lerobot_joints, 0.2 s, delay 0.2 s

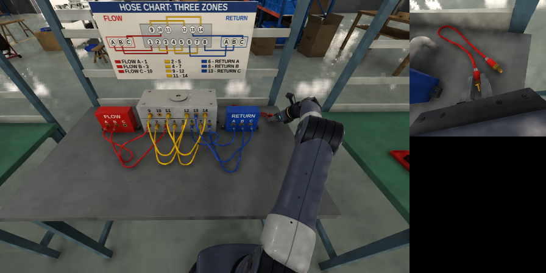R joints 28 67 34 42 63 -75, 757 -225 21, 57 37 -74, 54 -84 -1, 15. Torso joints 405. Base. Head 0 44. Camera 25 152 585, 72 0 -69, 0 -100 0
{"j1.pos": 28.4, "j2.pos": 66.8, "j3.pos": 34.2, "j4.pos": 42.2, "j5.pos": 62.7, "j6.pos": -75.4, "grip.pos": 13, "t1.pos": 404.7, "forward.pos": 0.0, "left.pos": 0.0, "turn_left.pos": 0.0, "pan.pos": -0.1, "tilt.pos": 43.6}

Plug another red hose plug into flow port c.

{"j1.pos": 32.2, "j2.pos": 53.9, "j3.pos": 46.8, "j4.pos": 42.7, "j5.pos": 65.5, "j6.pos": -78.2, "grip.pos": 0, "t1.pos": 404.8, "forward.pos": 0.2, "left.pos": 0.0, "turn_left.pos": 0.0, "pan.pos": -0.2, "tilt.pos": 43.7}
